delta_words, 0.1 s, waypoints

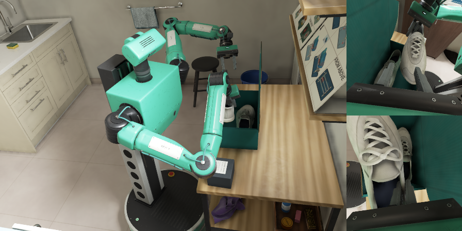R 175 859 1151, 33 89 30, 94 -31 -12, 8. L 194 783 1380, -1 57 -82, -100 0 2, 48. Base. Camera 1116, -8 61 79, 99 13 0

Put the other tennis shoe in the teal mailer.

R right 10 down 23 away 53 tipnear 1 cw 7 close 8 L right 0 B500500500
